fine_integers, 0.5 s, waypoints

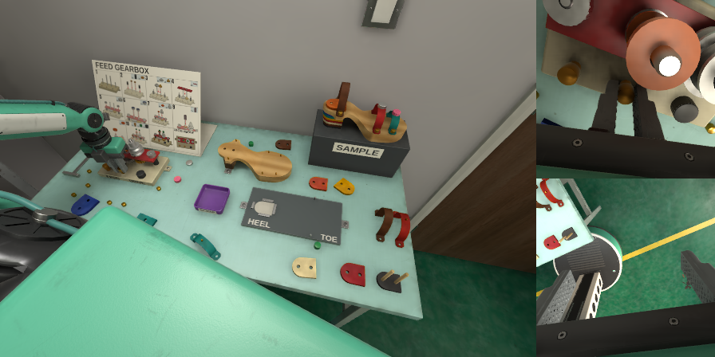R 493 -418 521, 0 0 -100, 0 -100 0, 110. L 362 711 44, 0 0 -100, 44 -90 0, 16. Base. Head 27 52. Camera 117 29 661, 55 28 -79, 46 -89 0
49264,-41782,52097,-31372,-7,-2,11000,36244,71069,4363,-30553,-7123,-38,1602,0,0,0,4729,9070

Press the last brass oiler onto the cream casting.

49463,-41445,52158,-31392,-6,23,11000,36225,70946,2683,-30590,-7065,22,0,-7,-9,1,4717,9071
